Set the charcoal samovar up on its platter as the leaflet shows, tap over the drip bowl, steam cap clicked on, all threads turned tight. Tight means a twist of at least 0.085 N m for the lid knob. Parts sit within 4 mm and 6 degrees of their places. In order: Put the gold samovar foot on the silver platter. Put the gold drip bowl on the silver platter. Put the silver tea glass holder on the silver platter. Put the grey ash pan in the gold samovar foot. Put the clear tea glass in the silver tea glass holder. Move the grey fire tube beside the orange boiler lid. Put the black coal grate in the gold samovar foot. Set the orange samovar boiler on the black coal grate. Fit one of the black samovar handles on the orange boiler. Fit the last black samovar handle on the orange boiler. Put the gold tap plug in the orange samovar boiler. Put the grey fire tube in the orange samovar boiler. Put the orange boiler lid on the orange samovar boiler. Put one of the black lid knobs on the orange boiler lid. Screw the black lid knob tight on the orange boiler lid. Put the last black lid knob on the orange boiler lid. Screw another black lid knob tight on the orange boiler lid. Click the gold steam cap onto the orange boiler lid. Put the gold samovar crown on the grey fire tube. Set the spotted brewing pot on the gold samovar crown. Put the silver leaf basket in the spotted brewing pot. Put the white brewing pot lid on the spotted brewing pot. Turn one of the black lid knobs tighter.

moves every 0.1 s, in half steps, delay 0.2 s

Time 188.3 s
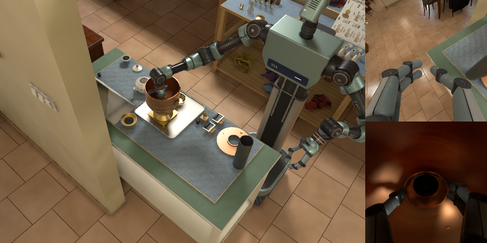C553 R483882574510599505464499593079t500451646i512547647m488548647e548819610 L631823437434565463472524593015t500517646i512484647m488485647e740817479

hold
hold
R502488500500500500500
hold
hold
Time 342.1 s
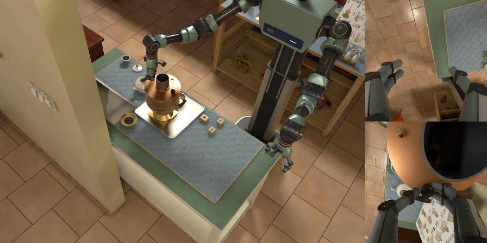C553 R470839588500600500479500402021t500481645i512519646m488519646e539788629 L615822440500600499444501583093t500555645i512445646m488446647e659781505

R504498502500542500500t500507497i500493498m500494498
R506496501500588500500t500506498
R506496501500606502500m500495499
R504496500500610502500t500505499i500495499
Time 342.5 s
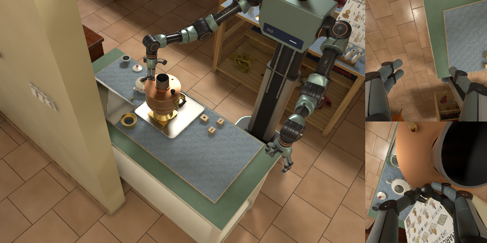C553 R470840589500600500470500405018t500483644i512518646m488517646e539788629 L615822440500600499444501583093t500555645i512445646m488446647e659781505

R504496500498612500500t500506498m500496499
R504496500498608500500t500504498i500496499m500497499
R504498500500596500500t500502500i500499500m500499500
R504498500500574500500t500499500i500501500m500501500
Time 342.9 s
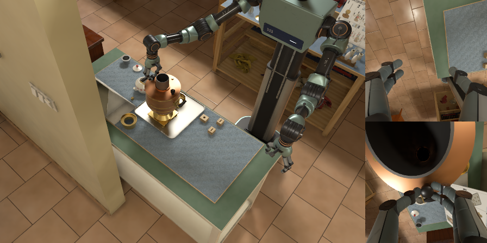C553 R470840588500600500409500458018t500482645i512518646m488517646e539788629 L615822440500600499444501583093t500555645i512445646m488446647e659781505

R504496502500544500500t500498500i500502500m500502500
R502498502500510500500i500502500m500502500
R502498504500458500500
R504496504500412500500
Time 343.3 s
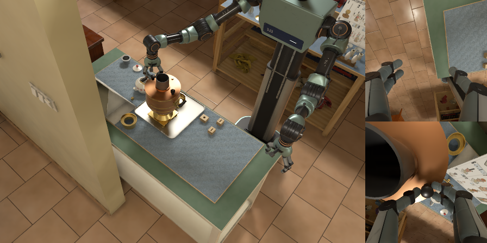C553 R470839588500600500400500501022t500480645i512519647m488519646e539788629 L615822440500600499444501583093t500555645i512445646m488446647e659781505

R502496504500394500500
R502498504500390500500t500499500i500501500m500501500
R502498504500392500500
R502498502500392500500t500502501i500497500m500498501
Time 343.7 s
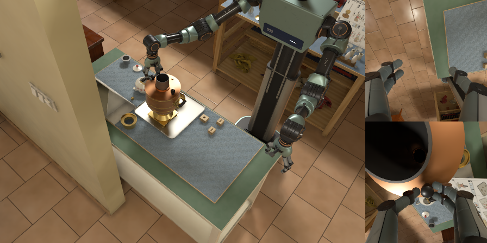C553 R470839588500600500419500442023t500480645i512520647m488519646e539788629 L615822440500600499444501583093t500555645i512445646m488446647e659781505

R500496502500408500500t500503499i500497499m500498499
R502496502500424500500t500502500i500497500m500498500
R502498502500456500500t500503499i500497499m500498499
R504498502500492500500t500506498i500495498m500496499
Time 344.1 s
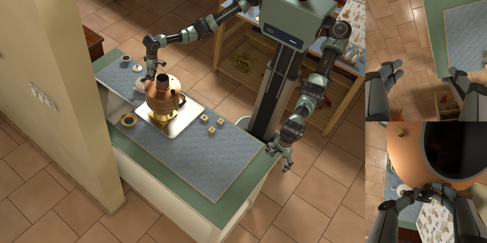C553 R470839589500600500473500404021t500481645i512519647m488519647e539788629 L615822440500600499444501583093t500555645i512445646m488446647e659781505

R504498502500542502500t500507498i500493498m500494499
R506496501500588502500t500506498i500494498m500495499
R506496501498606500500t500506498m500495499
R504498502498610500500i500495499m500496499
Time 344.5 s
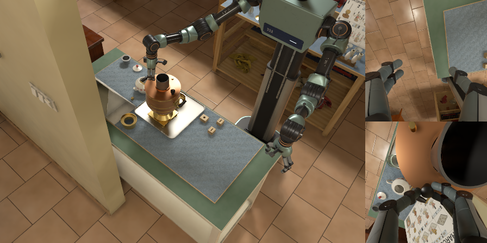C553 R470840589500600500470500405018t500482645i512518646m488517646e539788629 L615822440500600499444501583093t500555645i512445646m488446647e659781505

R504496500500610500500t500505499m500497499
R504496500500608500500t500503499i500497499m500498499
R504498500500592500500t500501500i500499500m500499500
R504498500500574500500t500499500i500501500m500501500
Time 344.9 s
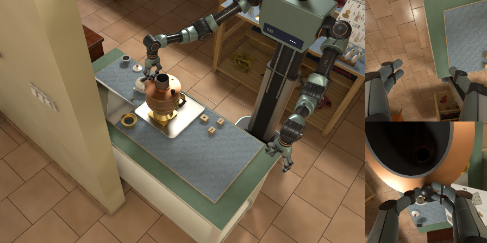C553 R470839588500600500409500458018t500482645i512518646m488517646e539788629 L615822440500600499444501583093t500555645i512445646m488446647e659781505

R502498500498544500500t500498500i500502500m500502500
R502498502498518500500i500502500m500502500
hold
Rm500501500
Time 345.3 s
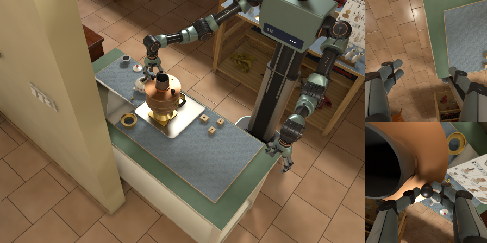C553 R470840588500600500400500502022t500480645i512519647m488518646e539788629 L615822440500600499444501583093t500555645i512445646m488446647e659781505

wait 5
R504496504
hold
Rm500501500
Rt500499500
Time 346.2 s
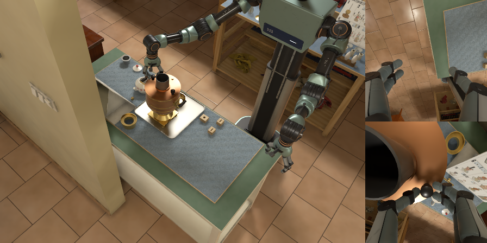C553 R470839588500600500400500503023t500479645i512520647m488519646e539788630 L615822440500600499444501583093t500555645i512445646m488446647e659781505

R502496500500494500500i500501500m500502500
R502496500502456500500t500498500
R502496500502414502500
R502498500500394502500
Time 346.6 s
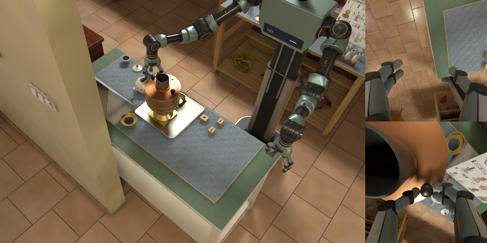C553 R470839588500600500400500497025t500479645i512521647m488521646e539788629 L615822440500600499444501583093t500555645i512445646m488446647e659781505

R502498502500390500500
R502498504500388500500
R500496504500392500500t500504500i500496500m500496500
R502496504502406500500t500503499i500497499m500498499
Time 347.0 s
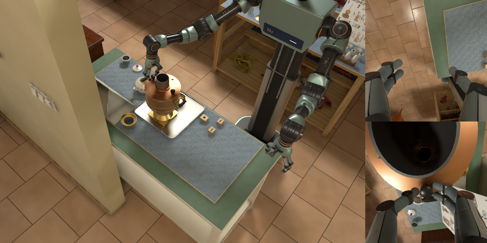C553 R470839588500600500432500426027t500477645i512521647m488522646e539788629 L615822440500600499444501583093t500555645i512445646m488446647e659781505

R502496502502426500500t500502500i500497500m500498500
R502498502500458500500t500503499i500497499m500498499
R502498502500492500500t500507498i500494498m500495499
R504498502500542500500t500506498m500496499
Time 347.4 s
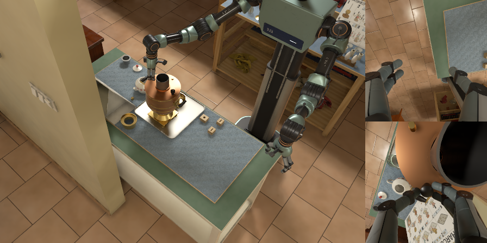C553 R470839588500600500491500400021t500480645i512519647m488519646e539788629 L615822440500600499444501583093t500555645i512445646m488446647e659781505

R504498502500586500500t500503499i500496499
R506498499498608500500t500504499i500495499
R506496499498612502500t500505499
R504496500500608500500t500506498i500494498m500497499
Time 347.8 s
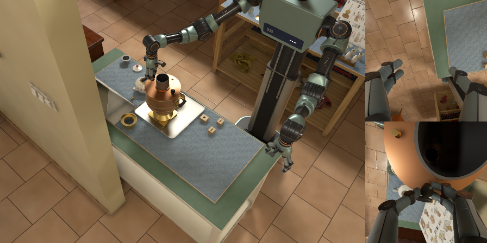C553 R470839588500600500442500419019t500482645i512518646m488517645e539788629 L615822440500600499444501583093t500555645i512445646m488446647e659781505

R504498500500606500500t500505499i500496499
R504498500500594500500t500501500i500499500m500499500
R504498500500574502500t500499500i500501500m500501500
R502498500500546502500t500498500i500502500m500502500
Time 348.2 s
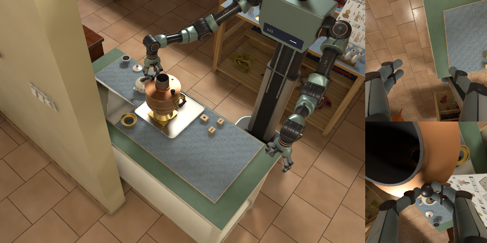C553 R470839588500600501402500482019t500482645i512518646m488517646e539788629 L615822440500600499444501583093t500555645i512445646m488446647e659781505

R502498502500510500500
R502496502500458500500
R502496504500412500500
R502498504500394500500
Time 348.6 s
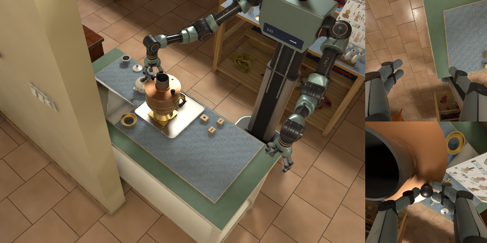C553 R470839588500600501401500489023t500479645i512520646m488518646e539788628 L615822440500600499444501583093t500555645i512445646m488446647e659781505

R502498504500390500500
R502496504500388500500
R502496504500390498500t500502500i500498500m500499501
R502498502500404500500t500503499
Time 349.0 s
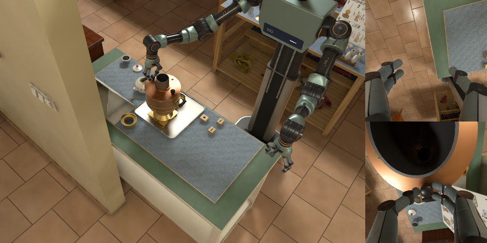C553 R470839588499600500432500427023t500479645i512520646m488519646e539788629 L615822440500600499444501583093t500555645i512445646m488446647e659781505

R502498502500426500500t500507498i500494498m500496499
R502498502502456500500t500509497i500492498m500494498
R502496502500492500500t500507498i500493498m500495498
R504496502500542500500t500507498i500493498m500495499
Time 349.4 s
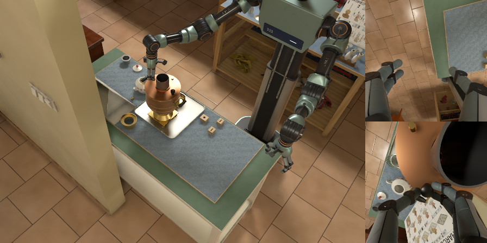C553 R470839588500600501492501400018t500483644i512518646m488517646e539787629 L615822440500600499444501583093t500555645i512445646m488446647e659781505

R504496502500588500500
R504496502500608502500t500506498i500494498m500496499
R504496500500610502500t500505499i500495499
R506498499498610500500t500504499i500496499m500497499
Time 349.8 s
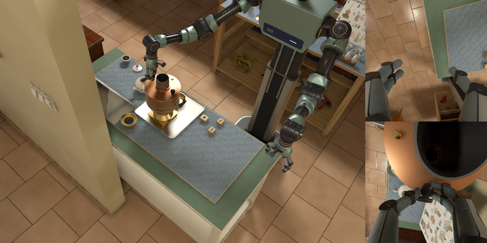C553 R470839588500600501451501413018t500483645i512518646m488517646e539787629 L615822440500600499444501583093t500555645i512445646m488446647e659781505

R504498500498610500500t500503499i500497499m500498499
R504498502500594500500t500501500i500499500m500499500
R504498500500576500500t500499500i500501500m500501500
R504498500500544502500t500498500i500502500m500502500
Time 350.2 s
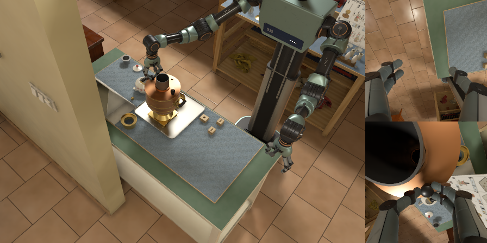C553 R470839588500600500401500483019t500482645i512518647m488517646e539788629 L615822440500600499444501583093t500555645i512445646m488446647e659781505

R502498502500508502500i500502500m500502500
R502496504500458500500
R502496504500414500500m500501500
R502496504500394500500
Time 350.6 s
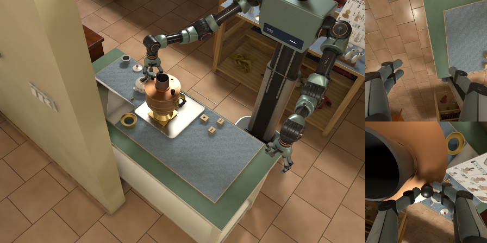C553 R470839588499600500400500496023t500480645i512520647m488519646e539788629 L615822440500600499444501583093t500555645i512445646m488446647e659781505

R502498504500388500500t500499500m500501500
R502498504500388500500i500501500m500501500
R502498504502394500500t500502500i500497500m500498500
R502496502502408500500t500503499i500497499
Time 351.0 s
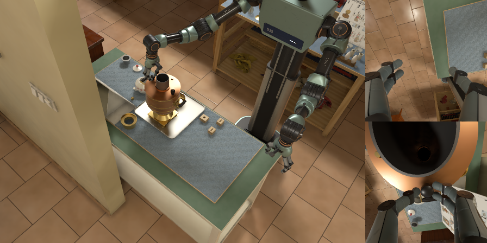C553 R470839588500600500441500419024t500479645i512521647m488520646e539788629 L615822440500600499444501583093t500555645i512445646m488446647e659781505

R502496502500426500500t500508498i500493498m500494499
R502498502500456500500t500511496i500491497m500492497
R502498502500490500500t500507498i500494498m500495498
R504498502500542500500i500493498m500495498
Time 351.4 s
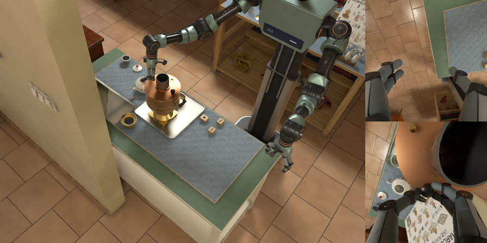C553 R469839588500600500491500400018t500483644i512518646m488518646e539788629 L615822440500600499444501583093t500555645i512445646m488446647e659781505

R506496501500588500500i500494499m500495499
R506498501500606500500t500505499m500496499
R504498500500610500500i500495499
R504498500500612502500t500504499i500496499m500497499
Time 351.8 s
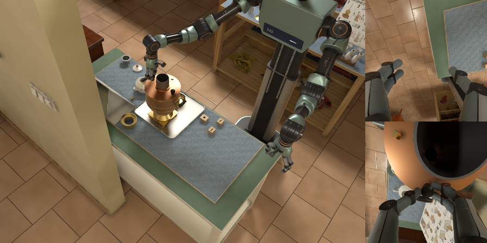C553 R470839588500600501443501418018t500483645i512518646m488517646e539788629 L615822440500600499444501583093t500555645i512445646m488446647e659781505

R504498500498608502500t500503499i500497499m500498499
R504498500498592500500t500501500i500499500m500499500
R502498502500574500500t500499500i500501500m500501500
R502498502500546500500t500498500i500502500m500502500
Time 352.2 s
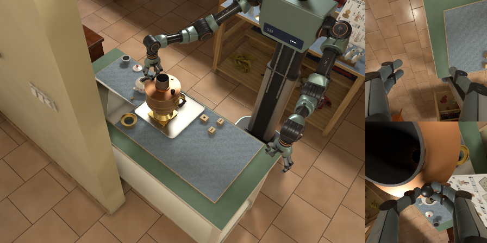C553 R470839588500600500402500482019t500482645i512518647m488518646e539788629 L615822440500600499444501583093t500555645i512445646m488446647e659781505

R502498502500512500500t500498500i500503500m500503500
R502498502500458500500
R504496504500412500500m500501500
R504496504500394500500
